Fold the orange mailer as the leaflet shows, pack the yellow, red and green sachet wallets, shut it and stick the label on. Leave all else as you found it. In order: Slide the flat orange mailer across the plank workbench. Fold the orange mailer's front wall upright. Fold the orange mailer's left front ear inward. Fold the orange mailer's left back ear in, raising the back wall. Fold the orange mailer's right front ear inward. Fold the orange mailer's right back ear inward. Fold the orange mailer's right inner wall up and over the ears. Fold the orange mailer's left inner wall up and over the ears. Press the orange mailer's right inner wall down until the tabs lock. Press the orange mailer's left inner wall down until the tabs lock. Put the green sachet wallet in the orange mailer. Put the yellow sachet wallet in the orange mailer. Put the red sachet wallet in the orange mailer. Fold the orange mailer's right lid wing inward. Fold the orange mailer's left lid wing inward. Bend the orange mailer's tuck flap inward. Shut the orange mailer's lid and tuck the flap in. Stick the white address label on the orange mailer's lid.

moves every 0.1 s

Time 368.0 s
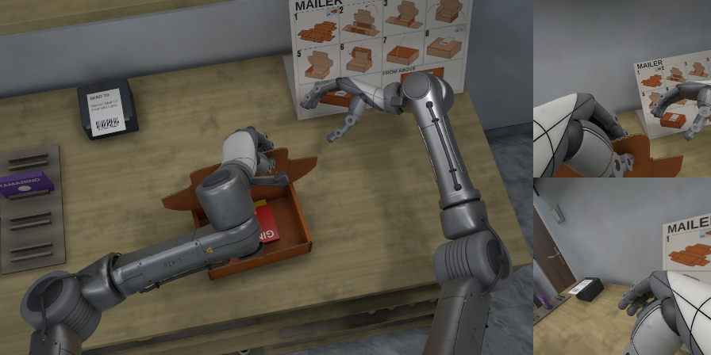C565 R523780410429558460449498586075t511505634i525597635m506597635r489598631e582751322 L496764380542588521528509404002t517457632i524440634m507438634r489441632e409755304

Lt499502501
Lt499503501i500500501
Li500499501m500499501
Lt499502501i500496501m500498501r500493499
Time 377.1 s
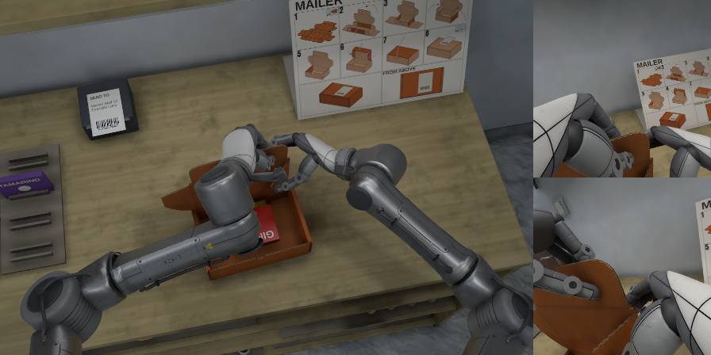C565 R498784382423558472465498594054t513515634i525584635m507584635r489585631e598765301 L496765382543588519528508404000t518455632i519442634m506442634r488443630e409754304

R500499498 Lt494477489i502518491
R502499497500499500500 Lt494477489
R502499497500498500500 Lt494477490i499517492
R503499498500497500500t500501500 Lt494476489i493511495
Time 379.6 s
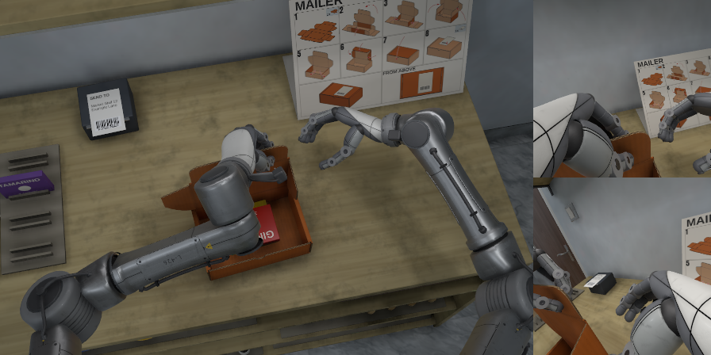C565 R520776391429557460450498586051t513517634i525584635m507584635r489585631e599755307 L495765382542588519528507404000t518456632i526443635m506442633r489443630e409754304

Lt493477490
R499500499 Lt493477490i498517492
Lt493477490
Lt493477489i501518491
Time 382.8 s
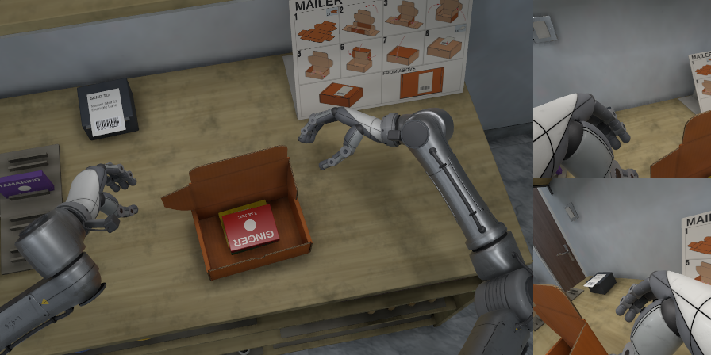C565 R520777391429557460450499586051t513517634i525584635m507584635r489585631e599755307 L432758358542589519528507404035t514475634i525424636m506424636r489423631e358757271

hold
Lt500501500i500498500
Lt498508502i500489502m501494501r500498500
Lt496521502i500480502m501482502r500488502
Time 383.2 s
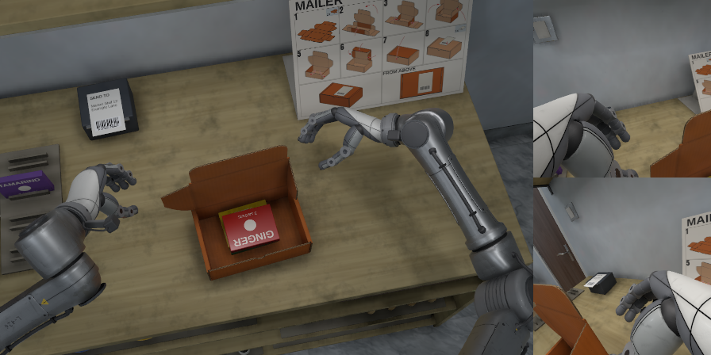C565 R519777391429558460450498586051t513517634i525584635m507584635r489585631e600755307 L432758358542589519528507404036t514476634i525423636m506423636r489423631e358757271

Lt495528500i500471500m500471501r500479501
Lt496526497i500475497r500476500
Lm500482498r500481499
Lr500485498
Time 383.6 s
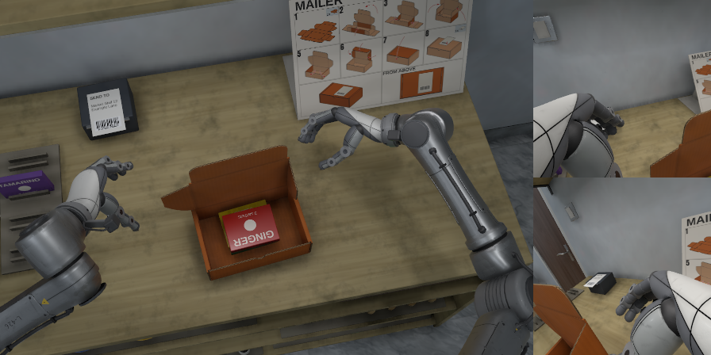C565 R519777391429558460450498586051t513517634i525584635m507584635r489585631e600755307 L432758358542589519528507404097t509506634i525391636m506395637r489399633e358757271

Lr500491499
hold
R501487499t501503500i500497500m500497500r500496500 L499502498500501498500t501494501i500501500m500503500r500504500
R503465500t501505500i500495500m500495500r500495500 L498507498500503495500t501491501i500504500m500506500r500509500
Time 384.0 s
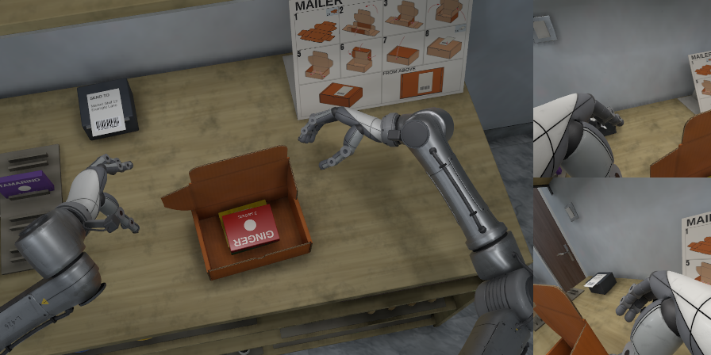C565 R520775391429557460450499586050t513517634i525584635m507584635r489585632e600755307 L432759358543588518528507404103t509509633i525391636m507388636r489388632e358758271

R502449499501501498500r500495500 L496511497501504492500t502489501i500507500m500509500r500511500
R498445496503502496500t501504500i500495500m500496500r500495500 L495512497501504492500t502491500i500505499m500510500r500510500
R489453493505504493500t501504500m500497500e511471504 L495512497501504492500t501497500m500504500r500504500
R479466490507507489500m500499500 L496512497500504492500t500497500i500500499m500504500r500503500
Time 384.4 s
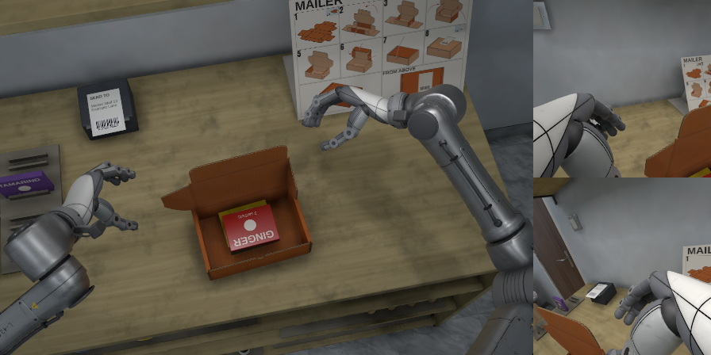C565 R519755390431563464452498588039t514523634i525577635m507578635r489578632e605744309 L431763358554583516522505403081t511497634i524400636m507399636r489401631e356763264

R472477487508509487500t501514497i499493498m500496499 L496512497500504491500i500502500m500504500
R470482485509509487500t500501500i500499500m500499500 L495512498501504491500i500503500
R468485485509509487500t500506499i500496500m500498500 L495512498501504492500
R466485485509509486500t499494501i500503501m500501501 L496511498501504492500t500498500i500499500
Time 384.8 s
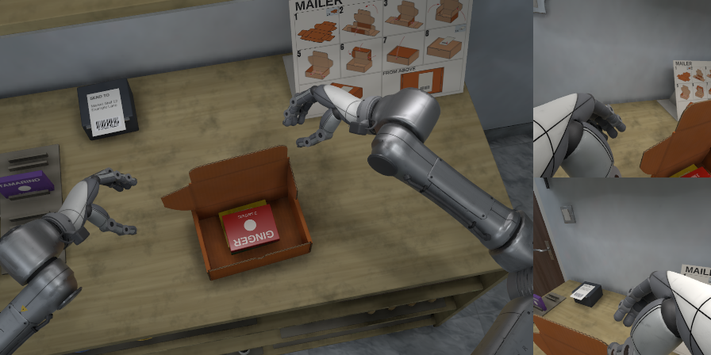C565 R507748386442579481464495593030t515529633i525574635m507576635r489577631e606735310 L430768357564575513516503401077t511495634i524402636m507403636r489402631e355767257

R461488483509508488500t499496501 L497512498501504492500t500489500i500503500m500503499
R454492482507506491500 L496513498501504492500t500500499i500501500m500500499
R448498482504503495500 L496512497500504492500t500496500i500503500m500501500
R447503483 L496512497500504492500t499506499i500499499m500498500
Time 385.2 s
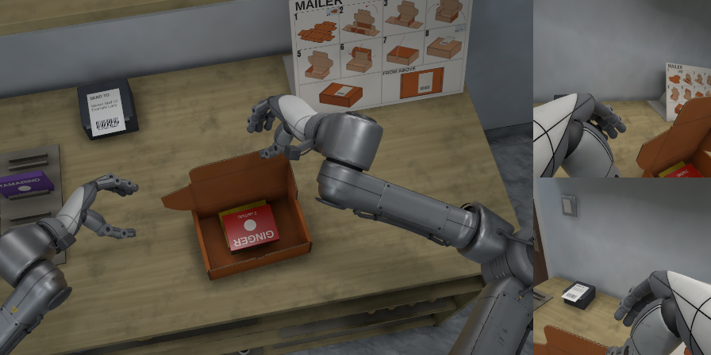C565 R489745380452588494471491595035t514525634i524576635m507577635r489577631e595736320 L429773356573567509511502401071t512491634i524404636m507404635r489402631e354769251

R447505483 L497511498501504492500t499504500
R448506483500500500500 L497512498501504492500m500499500
R460504486 L498509498501503493500
R480501492
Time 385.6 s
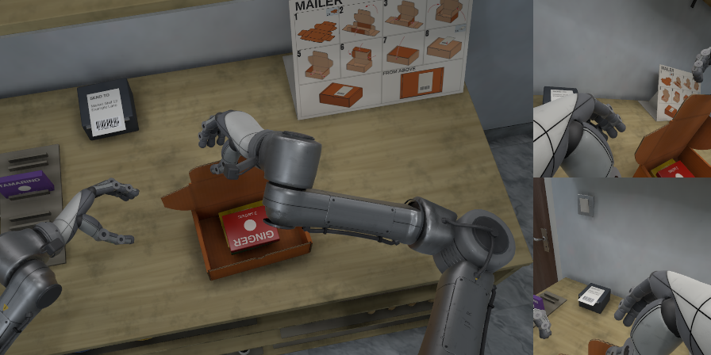C565 R470748374453588494472491595035t514525634i524576635m507577635r489577631e579741327 L428778356580560505505502400076t511495634i524403635m507403635r489402631e354771248

hold
R502499499
hold
hold
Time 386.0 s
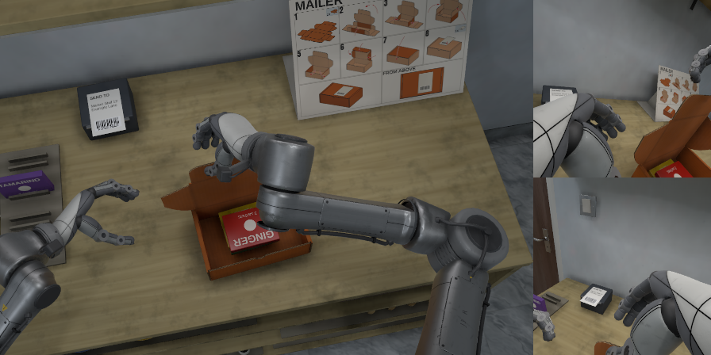C565 R467748373453588494472491595035t514525634i524576635m507577635r489577631e578741328 L428778355581558505505502400076t511496634i524403635m507403635r489402631e354771247

hold
R501499499
R502499499
hold
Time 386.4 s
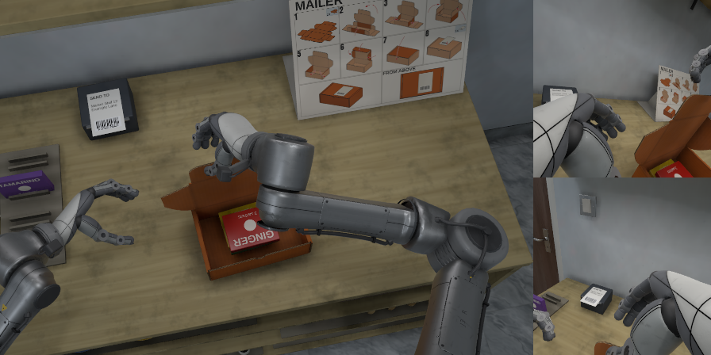C565 R467748373453588494472491595035t514525634i524576635m507577635r489577631e578741328 L428778356581558505505502400076t511496634i524403635m507403635r489402631e354771247

hold
L501499499
R501501499t500503500i500499500m500498500r500498500 L501499502
R501511499t501506500i500496500m500495500r500494500 L502500516
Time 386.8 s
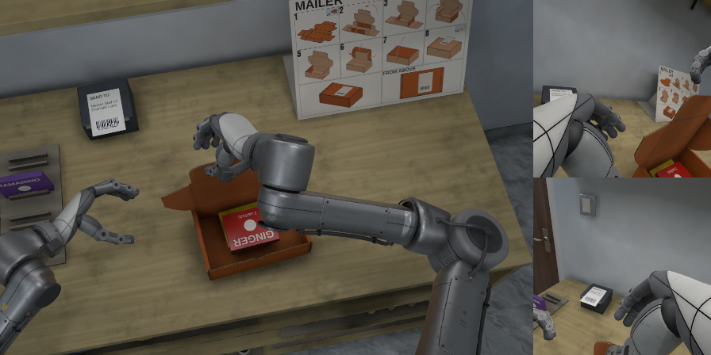C565 R468748373453588494471491595034t514525634i524576635m507576635r489577631e578741328 L428778356581558505505502400076t511496634i524403635m507403635r489402631e354771248

R502522500t501509500i500492500m500491500r500491500 L503501531
R502526501t501505500i500490500m500495500r500494500 L504501540499500500500
R501525500t501504500i500496500m500495500r500494500 L504502541
R501523498i500498500m500498500 L503501541
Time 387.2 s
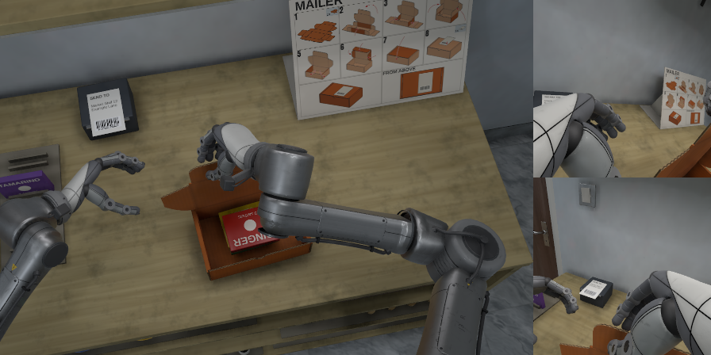C565 R468759374453588494471491595018t516533634i525567635m507568635r489567632e579748325 L429779373582558504504501400076t511496634i524403635m507403635r489402631e359768261

R501521498t501508498i500497499m500497499 L502500537
R500513498t500501500i500499500m500498500 L502499523
Rt500502500i500499500m500499500
R500499498t501511496i499494498m499496498
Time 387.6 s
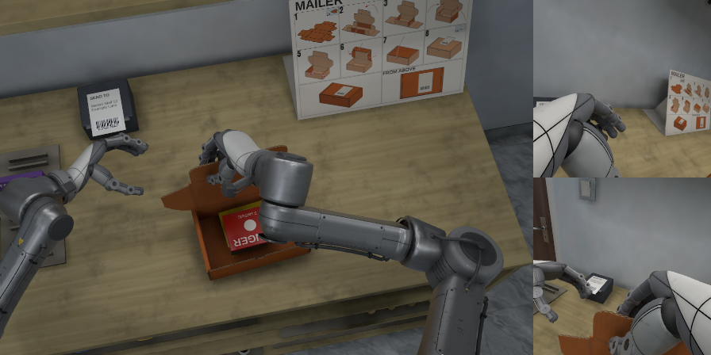C565 R468764373453588494471491595012t516537634i525565635m507566635r489566632e579752323 L430780382581558504504501400076t511496634i524403635m507403635r489402631e364766270

Rt500499500i500500501m500499500 L499499498
Rt500503499i500499500m500499500
Rt500507498i500497499m500498500
Rt501512496i499493497m500496498
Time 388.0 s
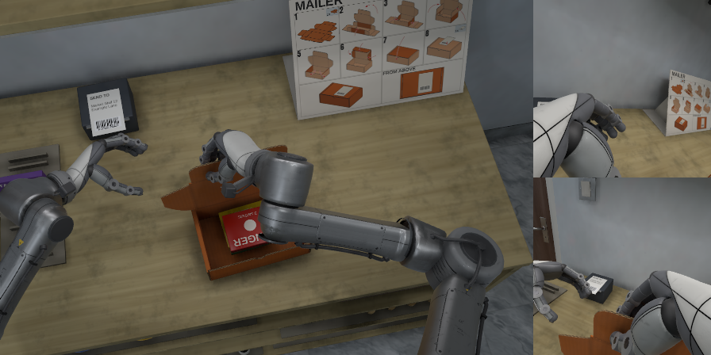C565 R468764373453588494472491595001t518544632i524561634m506563634r489566632e579752323 L430780382581558505505501400076t511496634i524403635m507403635r489402631e364766270

Rt499494502i501502501m500501501
Rt498490503i501504501
Rt498489503i501504501
Rt499496501m500501500
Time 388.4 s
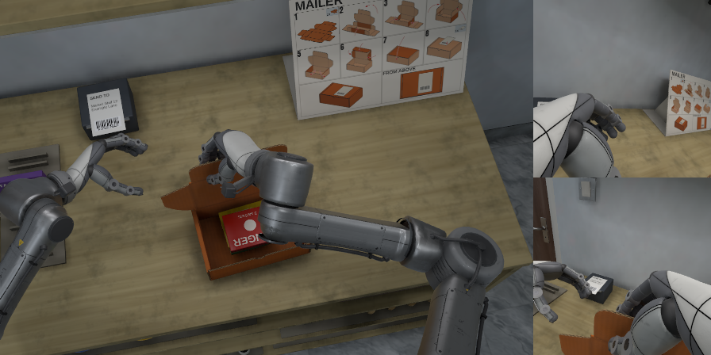C565 R468764373453588494472491595013t516535634i525565635m507564636r489566632e579752323 L430780382581558505505501400076t511496634i524403635m507403635r489402631e364766270

Ri500500501
Rt500501500i500499500
Rt500501500
Rt500501500
hold
Rt501504500i500497500m500497500r500496500
Rt501505500i500496500m500495500r500494500
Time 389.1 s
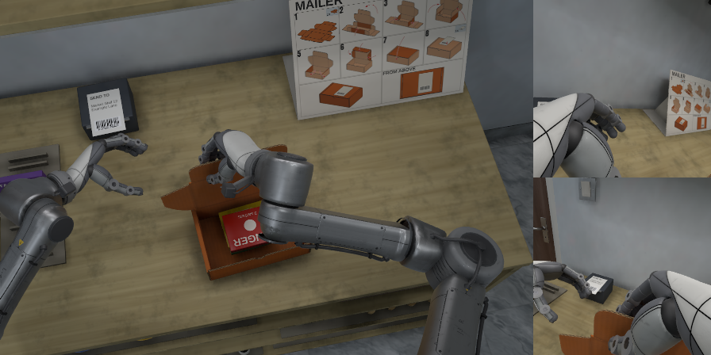C565 R468764373453588494472491595011t516537635i525564635m507564635r489565632e579752323 L430780382581558505505501400076t511496634i524403635m507403635r489402631e364766270

Rt501505500i500495500m500495500r500494500
Rt501505500i500495500m500495500r500494500
Rt501505500i500495500m500495500r500495500
Rt500502500i499499500m500499500r500496500
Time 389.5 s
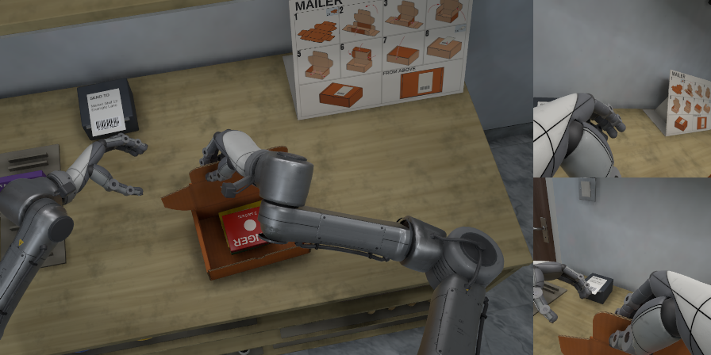C565 R468764373453588494472491595000t517542635i526559636m507558636r489557632e579752323 L430780382581558505505501400076t511496634i524403635m507403635r489402631e364766270

Rt501513495i498494497m500498498r500497499
Rt503526488i497488494m499495496r500495498
Rt504533483i497483492m499491495r500494497
Rt504531484
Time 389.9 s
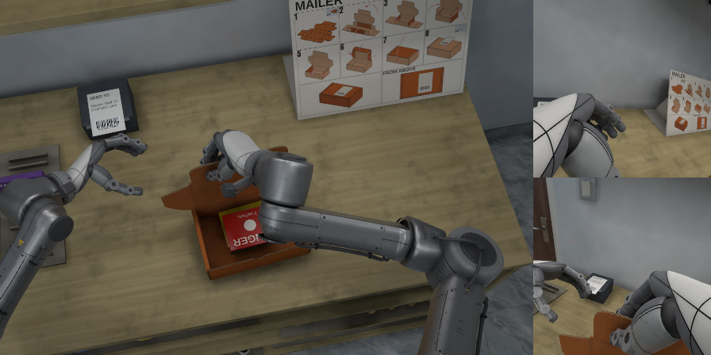C565 R468764373453588494471491595000t518544634i525558635m506558635r488557632e579752323 L430780382581558505505501400076t511496634i524403635m507403635r489402631e364766270

Rt503531484i497483492m500491496r501493497
Rt503531484
Rt503531484r500494497
Rt503532484
Rt504532484
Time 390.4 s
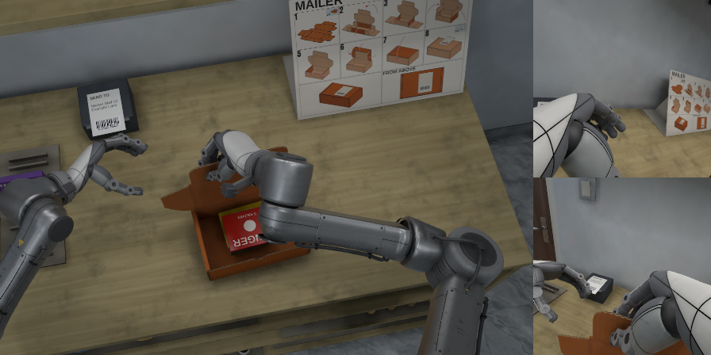C565 R468764373453588494472491595000t517543634i528557635m507557635r488556631e579752323 L430780382581558505505501400076t511496634i524403635m507403635r489402631e364766270

Rt504532484m499493496 L506500500
R500500499499500500500t504532484 L516503502
R500501500t504532484 L524505503
R501502500t504532484 L526506504499500500500
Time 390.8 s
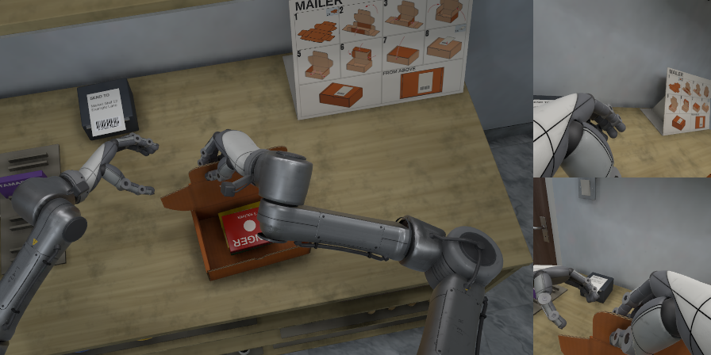C565 R468764373453588494472492596000t517543634i528557635m506557634r488556631e579752323 L435781383581558504505501400076t511496634i524403635m507403635r489402631e367768272

R501503500t504532484i493483492 L526505504
R500505500499500499500t504532484 L526505504
R500505500t504532484 L520504503500500500500
Rt504532484m500493497 L510502502e505499506
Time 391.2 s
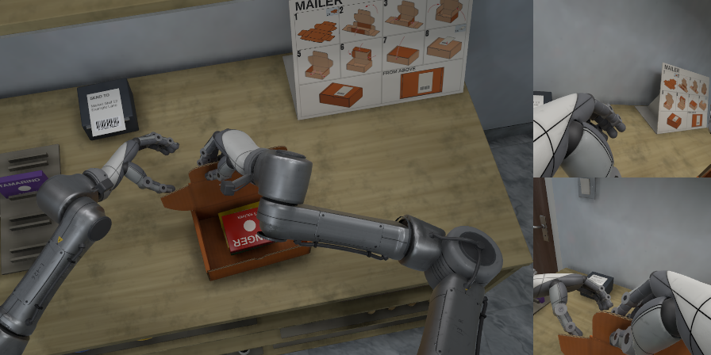C565 R468764374453588493472492596000t517543634i530556635m506556634r488556631e578751323 L446784385581558504505500400076t511496634i524403635m507403635r489402631e373771275

Rt504532484i491483492
Rt504532484i491483491
Rt504533484i491483491m499494497
Rt505533484i491483491 Li500502500
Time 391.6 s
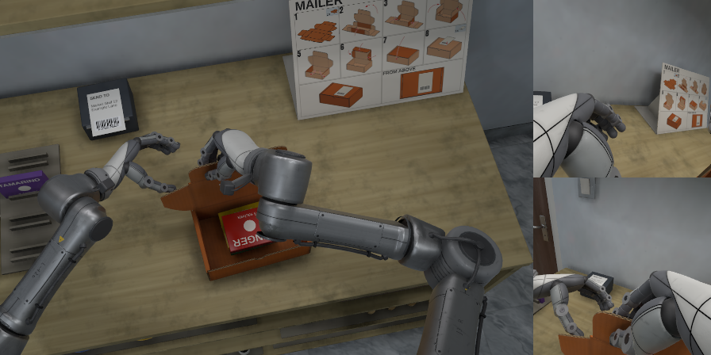C565 R468764374453588493472492596000t517543634i528556634m507556634r488556631e578751323 L446784385582558504505500400076t511496634i524403635m507403635r489402631e373770276

R501505500t505533484 L500499493t501496500i500505500m500504500r500503500
Rt504532484i496482492 L500499484t501495500i500507500m500505500r500505500
Rt504532484i498483492m500493497 L501499478t501495500i500506500m500505500
Rt504531484 L503498478501501500500t501495500i500506500m500505500r500505500
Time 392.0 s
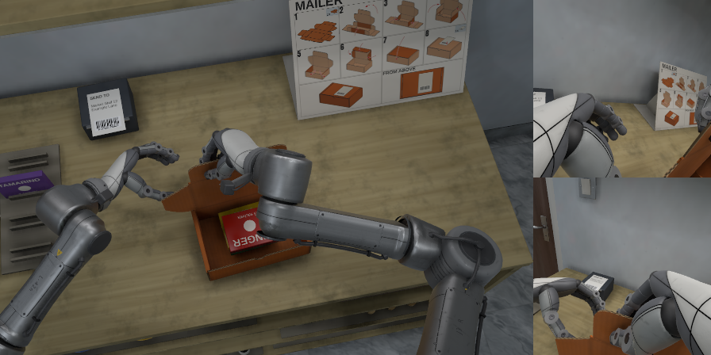C565 R468764374453588493471492595000t518544634i524557635m506557635r488556631e578751323 L446784380581558504505500400065t512490634i524409635m507408635r489406631e371772271

Rt504531484i497482491 L506499480t501496500i500505500m500505500r500505500
Rt504531484 L509500481501501500500t500497500i500505500m500505500r500505500
Rt504531484 L512500482t500497500i500505500m500505500r500505500
Rt504531484 L515500483t500498500i500504500m500505500r500505500
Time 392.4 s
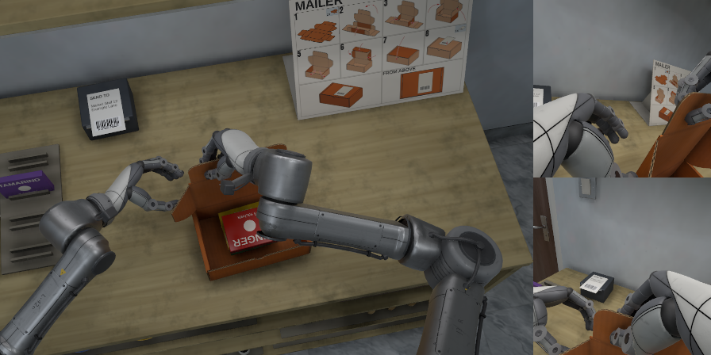C565 R468764374453588493471492595000t518544634i524558635m507557635r488556631e578751323 L449784371581558504504502400045t514477633i524417635m507415635r489413631e370776266

Rt503531484 L518500486t500499501i500504501m500505500r500505500
Rt503531485 L519500490t500500501i500504500m500505500r500505500
Rt503531485 L520500493t500500501i500504500m500505500r499505500
Rt503531485m499492496r501494497 L520500496t500498500i500505500m500505500r499505500
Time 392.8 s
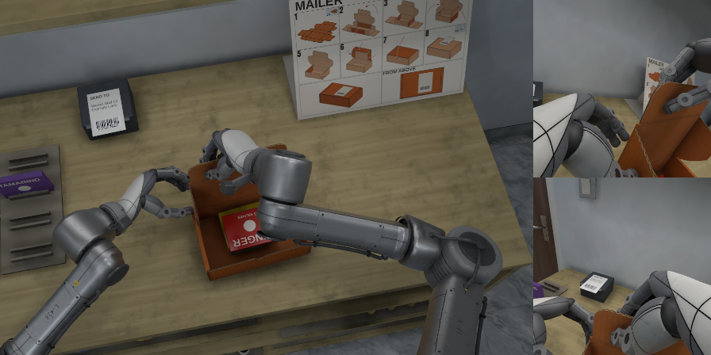C565 R468764374453588493471492595000t518544634i524558635m507557635r488556631e578751323 L456784367581558504504502400037t514475634i524422635m506421635r489420632e373780265

Rt503531485 L519500499t500497500i500504500m500505500r500505500
Rt503531485 L515499501i500505500m500505500r500505500
Rt503531485 L513499502500498500500t500497500i501500500m500505500r500505500
Rt503531485r500495498 L512500502500496500500t500502500m500505500r500505500
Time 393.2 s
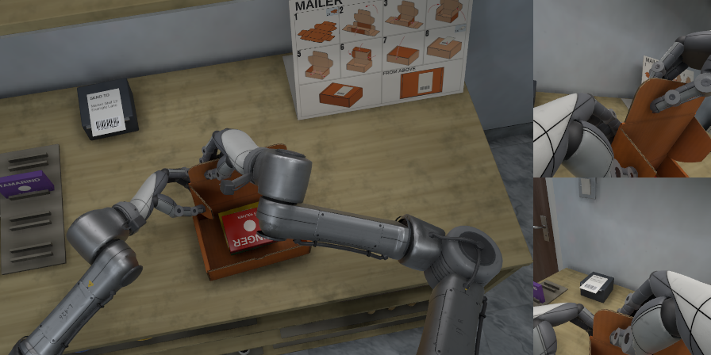C565 R468764374453588493471492595000t518544634i524558635m507557635r489556631e578751323 L461784368581558505506501400031t515472634i525423636m506426635r488426632e378782267

Rt503531485 L511500502500495500500t500494499i500505499m500501500r500505500
Rt503531485 L509499503500495500500t502481495i499513497m500504498
R501505499t503531485 L507499503500495500500t503468489i498518495m500507497
Rt503531485 L506499503500495500500t502472489i498517495m500508497
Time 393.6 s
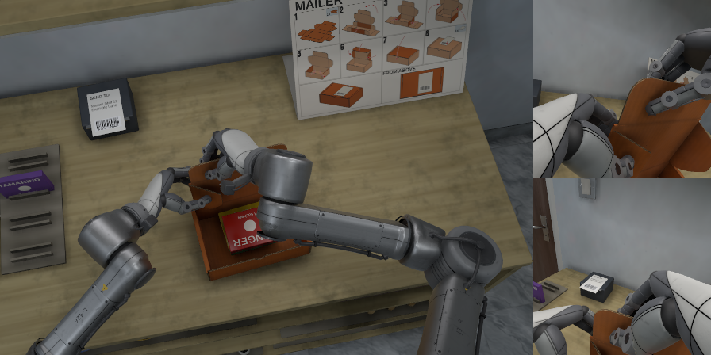C565 R468764374453588493471492595000t518544634i524558635m507557635r489556631e578751323 L464784370580558511513501401008t518455629i524431634m506431634r489430631e383785267

Rt502531485 L506499503500496500500t500482493i498518495m500511497r500501500
Rt502531485 L505499502501497500500t498491497i499517495m500509497r500504500
Rt502531485 L505499502501497500500t498489497m500509498r500505500
Rt502531485 L505499502500497499500t498487495i499516494m499508497r500505500
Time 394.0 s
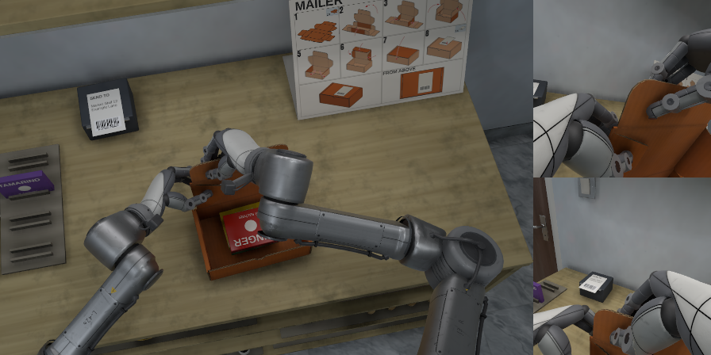C565 R468764374453588493471492596000t518544634i524558635m507557634r489556631e579751323 L464784371580558516519502402002t518454630i524436634m507436633r489434632e387788266

Rt502531485i497482492 Lt498485494m499508497r500504500
Rt502530485 L505500500t498483493i498515495m500508497
Rt502530485r500494497 L505500499t498483493
Rt502530485 Lt498482493i499515494m500508497r500502499
Rt502530485m499493497 Lt498482493i499516494m499509497r500506498
Rt502530485r500495498 Lt497482493
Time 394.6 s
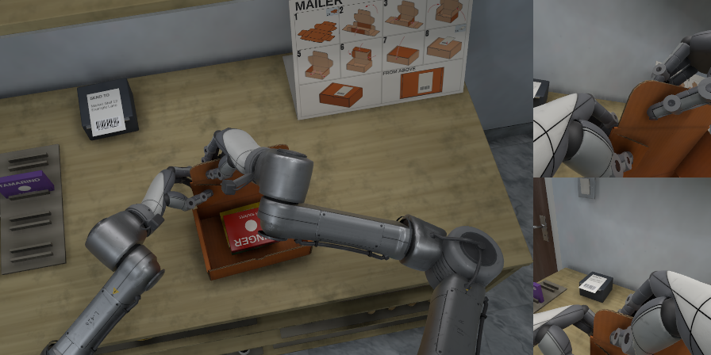C565 R468764374453588493471492595000t518544634i523558635m507557635r489556631e579751323 L464784371580558517520501402002t518455631i524437634m507437634r488437631e388788266

Rt501530485 Lt497482492
Rt501530485 Lt497481492m500509496
Rt501530485 Lt496481492r500505498
Rt501530485 Lt496482492
Rt501530485 Lt496482492
Rt501530485 Lt495482492
Rt501530485 Lt496483493m499508496
Rt500530485 Lt497492497i499507497m500504498r500503499
Rt500530485 Lt500501500i500500501m501500500r500499500
Rt500530485 Li500499500m500499500
Rt500530485 Lm500499500r500499500
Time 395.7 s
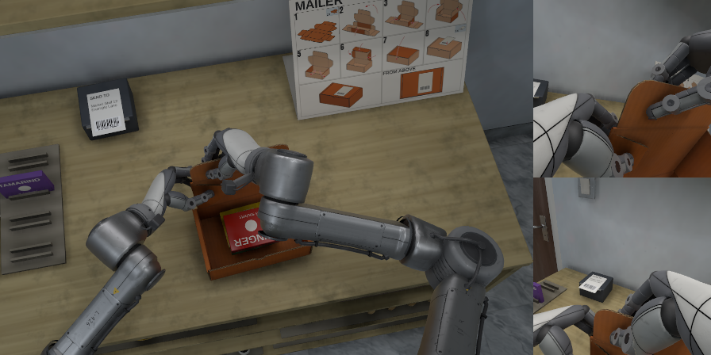C565 R468764374453588493471492595000t518544634i523558635m506557635r488556631e579751323 L465784372580558517519502402005t518457631i524435635m507436634r488437632e388788266

Rt500530485 Lt500501500i500500499r500499500
Rt500530485 Li500499500m500499500r500499500
Rt499530485 L502500499500500500500t499506500i500495500m500494500r500495500
Rt499530485 Lt498514501i500489500m500489500r500487500
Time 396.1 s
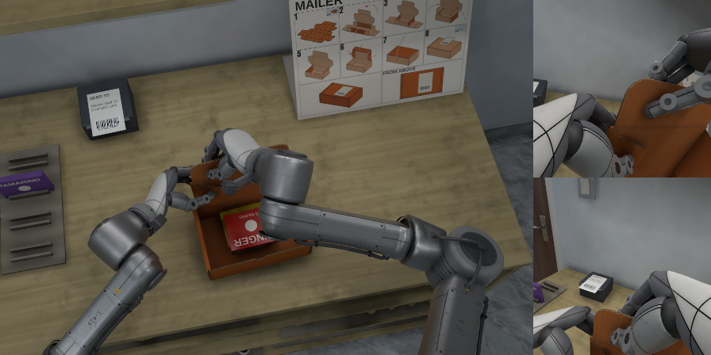C565 R468764374453588493471492595000t518544634i523558635m506557635r488556631e579751323 L466784371580558517519501402009t517459632i524433635m507434634r488435632e389789266

Rt499530485r501494497 Lt496520502i500485500m500486501r501490499
Rt499529485 L499499500t496523502i501487501m500488501r501489500
Rt499529485 Lt496522501i501491501m500491501r500489500
Rt499529486r500495498 Lt497516499i500497500
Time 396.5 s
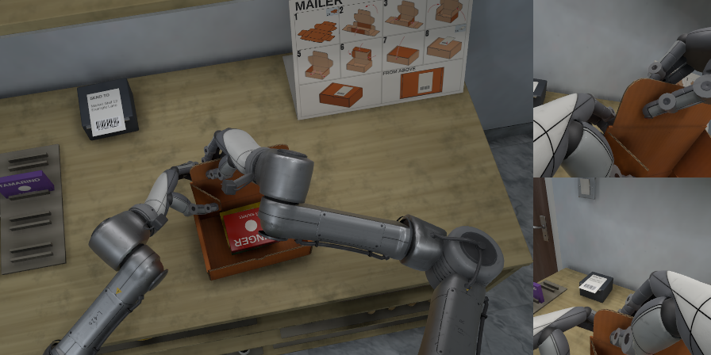C565 R468764374453588493471492595000t518544633i523558635m506557635r489556631e579751323 L466784371580558517519501402053t513486634i525416636m507418635r489420632e389789266

Rt498529486 Li500499500
Rt498529486 Lt500502499
Rt498529486 Lt500498500
Rt498529486 Lt501495501
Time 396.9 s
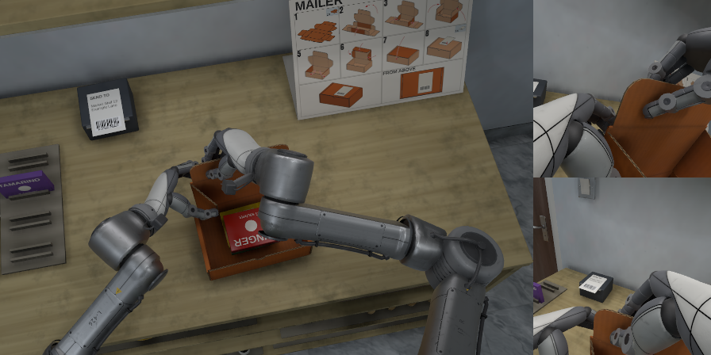C565 R468764374453588493471492595000t518544633i523558635m506557635r489556631e579751323 L466784371580558517519501402063t511494633i525415636m507415636r488415631e389789266

Rt498529486 Lt501493501
Rt498529486 Lt501492501
Rt498529486 Lt501492501
Rt497529486 Lt501492500
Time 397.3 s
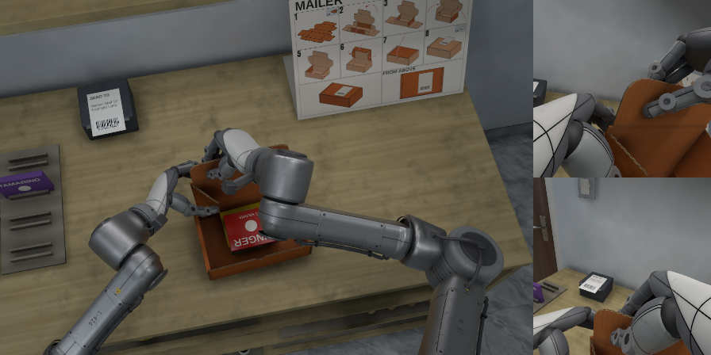C565 R468764374453588493471492595000t518544633i523558635m506557635r489556631e579751323 L466784371580558517519501402056t512488634i525415636m507415636r488415631e389789266

Rt497529486 Lt501493500
Rt497529486 Lt501494500
Rt497529486
Rt497529486 L501499500500501500500
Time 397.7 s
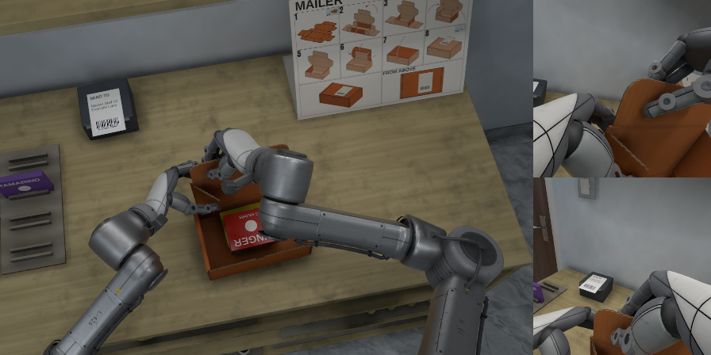C565 R468764374453588493471492595000t518544633i523558635m506557635r489556631e579751323 L466784371580558517519501402050t513482634i525415636m507415636r488415631e389789266

Rt497529486 L500499499499502500500
Rt497529486 L499499498499502500500
Rt496529486 L497499496499503500500
Rt496529486 L496499496500504500500t500500499
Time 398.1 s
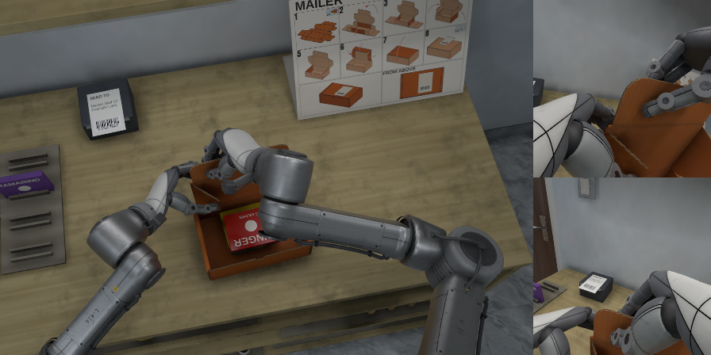C565 R468764374453588493471492595000t518544633i523558635m506557635r489556631e579751323 L466784371580558514517500401049t513481634i525415636m507415636r488415631e387787267

Rt496529486 L496500496499506499500
Rt496529486 L496500496499507499500
Rt496529486 L493499496499507500500t500501500
Rt496529486 L492499496500506500500
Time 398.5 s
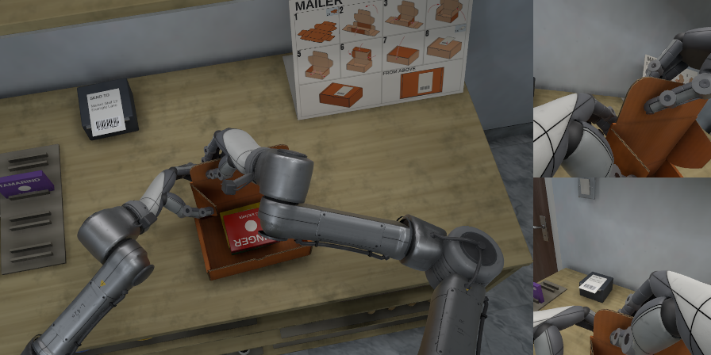C565 R468764374453588493471492595000t518544633i523558635m506557635r489556631e579751323 L465784369581558506508499400050t513482633i525415636m507415636r488415631e381783268

Rt495528486 L491499496500505500500
Rt495528486 L490499496500503500500t500501500
Rt495528487i498482492 L487499497500502500500
Rt495529487 L486500498
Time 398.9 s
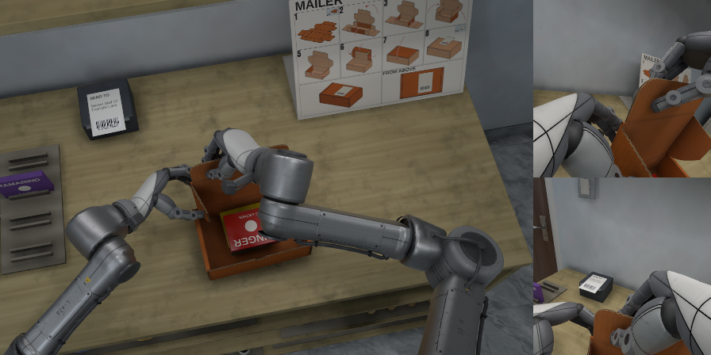C565 R468764374453588493471492595000t518544633i522558635m506557635r489556631e579751323 L460784368582558501502499400051t513483634i525415636m507415636r488415631e376780267

Rt495529486i499482491 L484499501
Rt495529486i500480490 L483499503
Rt494528487 L481495503
Rt494528487i499481491 L478489501e483485500
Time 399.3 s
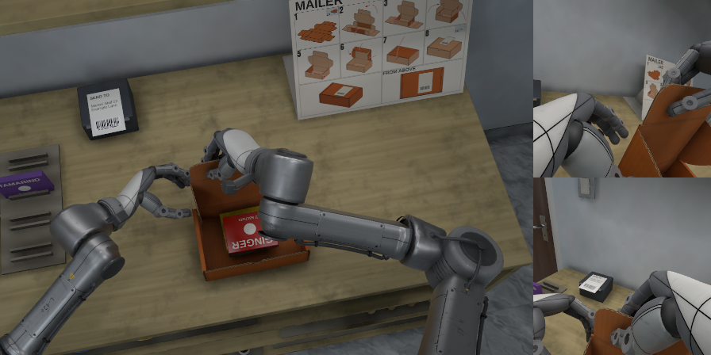C565 R468765374453588493471492596000t518544633i524558635m506557634r489555631e579751323 L454783368582558501502499400051t513483634i525415636m507415636r488415631e372777266

Rt494529486i497485493 L476483499
Rt494529486i495489495 L476482499
Rt495530485i494492496m500494497 L482486499
Rt494529486i495488495
